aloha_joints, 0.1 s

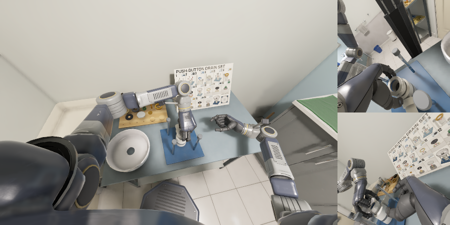R joints 57 38 -63 62 118 -82 -11, 477 -151 150, -42 90 -14, 90 43 0, 28, tips 15 17 124, 15 76 125, 7 44 74, -10 40 66, -22 39 59. L joints 16 71 -84 71 106 -94 -96, 403 9 127, 1 0 -100, 89 47 1, 60, tips 15 -10 125, 24 -84 126, 6 -84 126, -10 -42 59, -22 -41 54. Torso joints 629. Base. Head 13 52. Camera 108 14 664, 60 14 -79, 23 -97 0
[0.275, 1.240, -1.458, 1.245, 1.855, -1.644, -1.684, 0.62, 0.015, -0.010, 0.125, 0.024, -0.084, 0.126, 0.006, -0.084, 0.126, -0.010, -0.042, 0.059, -0.022, -0.041, 0.054, 1.002, 0.661, -1.096, 1.079, 2.057, -1.439, -0.200, 0.29, 0.015, 0.017, 0.124, 0.015, 0.076, 0.125, 0.007, 0.044, 0.074, -0.010, 0.040, 0.066, -0.022, 0.039, 0.059, 0.629, 0.000, 0.000, 0.000, 0.230, 0.901]

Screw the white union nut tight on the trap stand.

[0.468, 1.183, -1.473, 1.460, 1.772, -1.389, -1.239, 0.64, 0.015, -0.008, 0.125, 0.024, -0.085, 0.126, 0.006, -0.085, 0.126, -0.010, -0.039, 0.063, -0.021, -0.039, 0.058, 1.003, 0.661, -1.096, 1.081, 2.057, -1.440, -0.198, 0.28, 0.015, 0.017, 0.125, 0.015, 0.076, 0.125, 0.007, 0.044, 0.074, -0.010, 0.040, 0.066, -0.022, 0.039, 0.059, 0.629, 0.000, 0.000, 0.000, 0.230, 0.901]
